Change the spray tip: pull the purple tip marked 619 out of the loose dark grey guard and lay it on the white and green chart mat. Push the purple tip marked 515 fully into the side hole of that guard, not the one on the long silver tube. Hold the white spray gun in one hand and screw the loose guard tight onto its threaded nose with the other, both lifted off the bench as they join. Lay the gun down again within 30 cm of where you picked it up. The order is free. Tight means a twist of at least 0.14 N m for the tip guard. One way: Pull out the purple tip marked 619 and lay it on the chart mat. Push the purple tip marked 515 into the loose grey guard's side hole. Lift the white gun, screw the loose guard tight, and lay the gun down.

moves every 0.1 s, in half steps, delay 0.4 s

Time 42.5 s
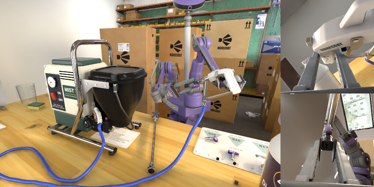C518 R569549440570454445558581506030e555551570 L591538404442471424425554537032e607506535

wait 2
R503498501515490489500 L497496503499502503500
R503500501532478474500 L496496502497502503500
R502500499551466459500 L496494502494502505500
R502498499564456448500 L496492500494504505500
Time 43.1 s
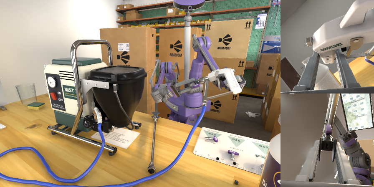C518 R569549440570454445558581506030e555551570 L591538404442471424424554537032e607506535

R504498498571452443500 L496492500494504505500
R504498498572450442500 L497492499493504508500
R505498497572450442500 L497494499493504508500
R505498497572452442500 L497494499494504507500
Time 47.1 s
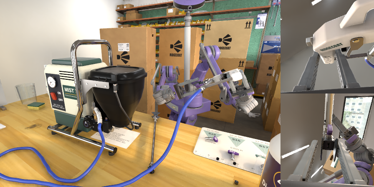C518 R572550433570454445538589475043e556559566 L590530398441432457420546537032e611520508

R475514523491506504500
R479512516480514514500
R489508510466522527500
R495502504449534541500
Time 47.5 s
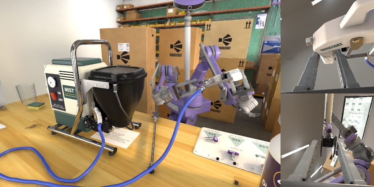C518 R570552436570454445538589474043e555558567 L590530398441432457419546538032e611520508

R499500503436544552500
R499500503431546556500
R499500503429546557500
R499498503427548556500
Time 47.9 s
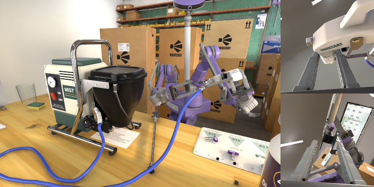C518 R566554439569454445520586453043e553556568 L590530398441432457419546538032e611520508

R501498502427548556500
R501500502429548557500
R500500500429548557500
R500498500428546558500
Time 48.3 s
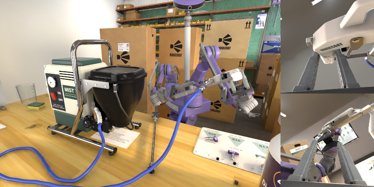C518 R566554439569454445466547419043e553556569 L590530398441432457419546538032e611520508

R501498502428546558500
R499500503429548555500
R499500503429548555500
R501498502428548558500
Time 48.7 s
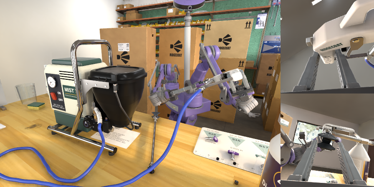C518 R566554439569454444431480431043e553555569 L590530398441432457419546538032e611520508

R503498501430546554500
R505496497447534542500
R510492493464524528500
R516488488483512515500
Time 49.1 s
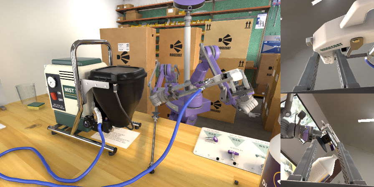C518 R566554439569454445436425483043e553556569 L590530398441432457419546538032e611520508

R522484485
R522484485500500500500
R518488487500500500460
R510494493500500500460
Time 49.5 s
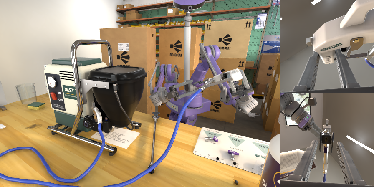C518 R568553438569453445460412525043e554556568 L590530398441432457419546538032e611520508

R502496499500500500461
hold
R501498502503498497500 L499496503
R501498502514490487500
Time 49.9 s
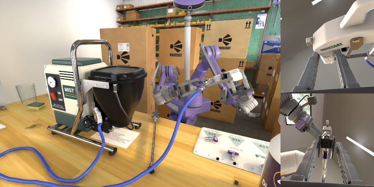C518 R572550434569454445462411526033e556558567 L590530398441432457419545538032e611520508

R500498500530480475500
R500498500548468460500
R500498500562458449500
R500498500569454444500
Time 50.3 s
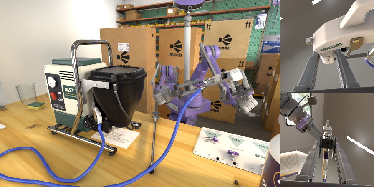C518 R572550434569454445459412523030e556558567 L590530398441432456419545538032e611520508

R501498502571454443500
R503498501571454443500 L499496503
R503496501571454445500
R502498499571454445500
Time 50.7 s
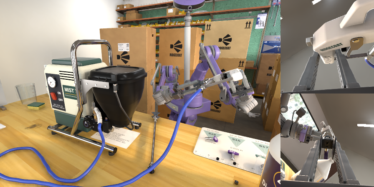C518 R572550434570454445434429476030e556558567 L590530398441432456419545538032e611520508

R500498500571454443500
R502498499571454443500
R502498499571454445500
R503498501571452445500
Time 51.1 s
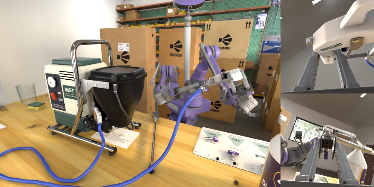C518 R572550434569454445433487427030e556558567 L590530398441432456419545538032e611520508

R503498501570454446500
R503498501565458450500
R502498499557462456500
R502498499547468463500
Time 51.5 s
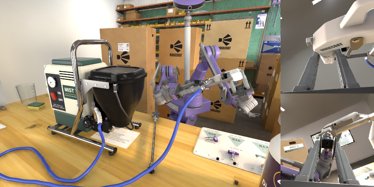C518 R572550434569454445471552420030e556558567 L590530398441432456419545538032e611520508

R503498501538474472500
R503498501527482478500
R503498501517488485500 L499496503499500503500
R503498501510492493500
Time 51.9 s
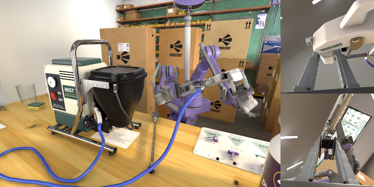C518 R572550434569453445517585450030e556558567 L590530398441432456419545538032e611520508

hold
R503498501
hold
R503498501504496498518
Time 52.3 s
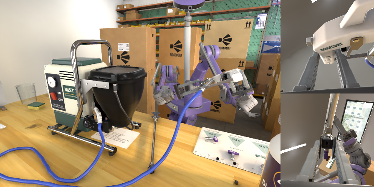C518 R572550434569453445533588467030e556558567 L590531398441433455420546538032e611519509

hold
hold
hold
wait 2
R497502503
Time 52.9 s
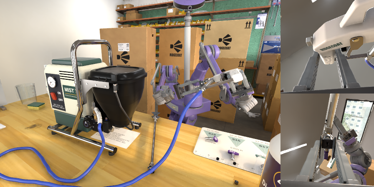C518 R572550434569454445534588468034e556558567 L590531398441433455419546538032e611519509

R483510515
R465520529 L500494500
R444522550498502501500
R432518567496502502500 L498494501500500500500
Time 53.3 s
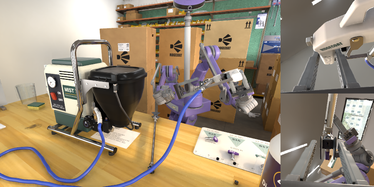C518 R572550434570454445535589469048e556558567 L590531398441432457419546538032e611520508

R429504579494504505500 L488490497495500489500
R429492586493506508500 L477488489489498476500
R428488588491506509500 L466488485484498466500
R429486586490504507500 L458488482482498460500
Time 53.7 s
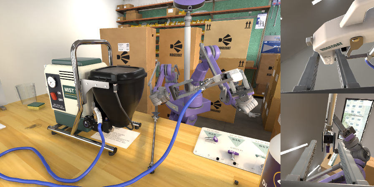C518 R565554440569454445534589469048e553554569 L590531398441432457419546538032e611520508

R433486579492504506500 L452492482480496456500
R440488570492504506522 L449496484480496456500
R455492551 L448498487480498456500
R473494532496500502500 L446502488482498456500
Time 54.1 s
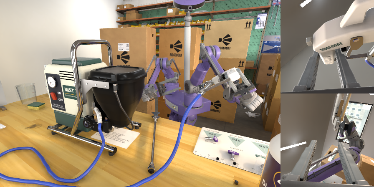C518 R549553458569454444529588463048e546543579 L585529396429440462429563532032e612520507

R490496516 L445510486482498456500
R496498506 L443514487480498456500
L441520487480498456500
L441524487479496455500
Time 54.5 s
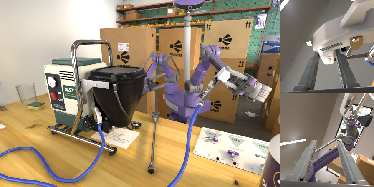C518 R536551473569454444524587458050e541537587 L574529392413463469456588518032e611520508

L441528487479498455500
L443534487480498456500
L443540487480496456500
L445544486481496454500
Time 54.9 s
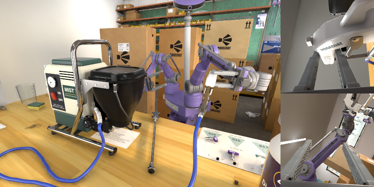C518 R535551475569454445524587457070e541536588 L561533389405491471490600502032e609519509

L447548485480498452500
L450552483479498455500
L454556482479498455500
L456560481480496452500
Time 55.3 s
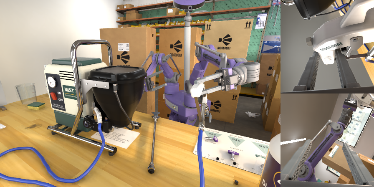C518 R535551475570454445524587457070e541536588 L548542386407520468526596485032e604518510

L458564480480496452500
L461566478478498453500
L466570474478498453500
L471574471478496453500
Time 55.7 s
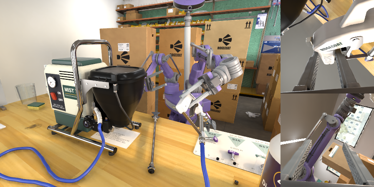C518 R535551475569454445524587457070e541536588 L537554382420545461557577472032e598519510

L474580468478496453500
L475584465478498453500
L478586462482498460500
L481584463486498469500
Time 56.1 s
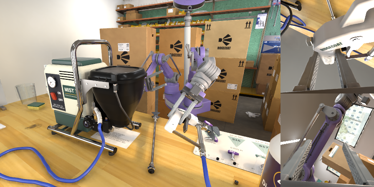C518 R535551475569454445524587457070e541536588 L528570376441564450581546463032e591522508

L486566474493498479500
L490544483495498489500
L497520493
hold
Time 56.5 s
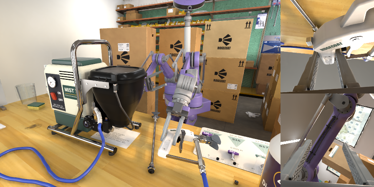C518 R535551475569454445524587457070e541536588 L522589368464571439591511460032e582530502

hold
L503494503500500496500
hold
hold
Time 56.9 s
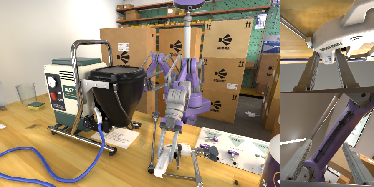C518 R535551475569454445524587457070e541536588 L519600363471571435592501460032e578537498

L501496502498502496500
hold
L502506504498500496500
L502526504
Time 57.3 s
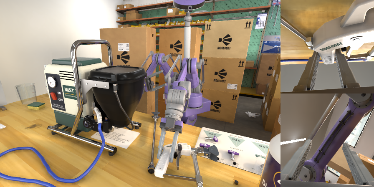C518 R535551475569454445524587457070e541536588 L520600363472571436592501460032e578537498

L501536502
L501532502
L501522502500500500511
L501508502
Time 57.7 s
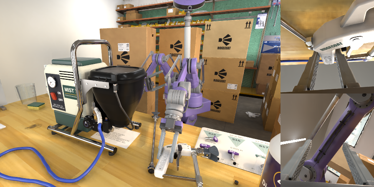C518 R535551475570454445524587457070e541536588 L520601363472571435592500460032e578537498

hold
hold
hold
hold
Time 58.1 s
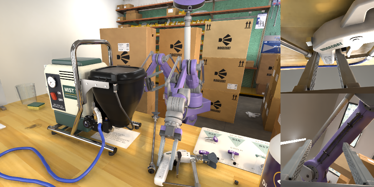C518 R535551475570454445524587457070e541536588 L520609363472571435592499460032e577539496

hold
L505484515
L512466530
L517444543
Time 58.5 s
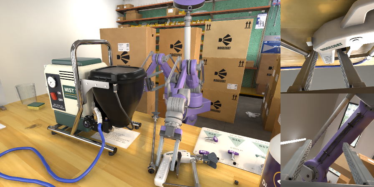C518 R535551475570454445524587457070e541536588 L520609363472571435592500460043e577539496

L520428548
L517420543
L515422533500500500527
L511438524
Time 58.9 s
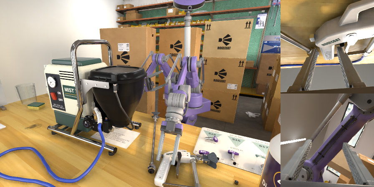C518 R535551475570454445524587457070e541536588 L521604368472571435592500460043e578535499

L508456516
L503478507
hold
L499500498
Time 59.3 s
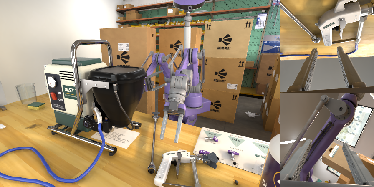C518 R535550475570454445524587457070e541536588 L525587377472571435592500460049e582523510

hold
hold
hold
hold
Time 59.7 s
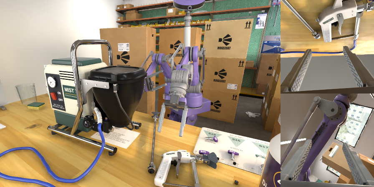C518 R535551475570454445524587457070e541536588 L526583378472571435592500460070e584521513

hold
hold
hold
hold
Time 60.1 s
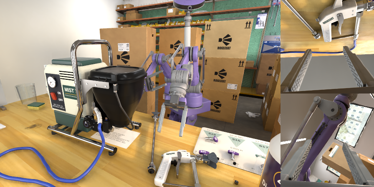C518 R535550475570454445524587457070e541536588 L526583378472571435592500460070e584521513

hold
hold
hold
hold
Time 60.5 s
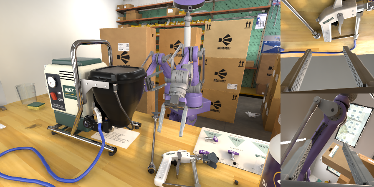C518 R535550475570454445524587457070e541536588 L526583378472571435592500460070e584521513

done
